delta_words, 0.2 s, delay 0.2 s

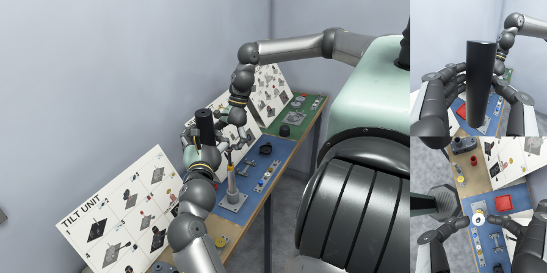R 10 558 777, -30 90 -31, -71 0 70, 28, tips 0 -24 129, 23 103 129, 0 22 131, -23 102 129. L -47 410 637, 7 0 100, 100 0 -7, 42, tips 0 31 144, 23 -29 146, 0 -29 146, -23 -29 146. Base. Camera 828, -6 54 84, 99 12 0

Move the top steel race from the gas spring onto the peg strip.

R down 8 away 1t500500500i500500500m500500500r500500500 L up 1 close 15t500459481i500526490m500524493r500525492 B500500500
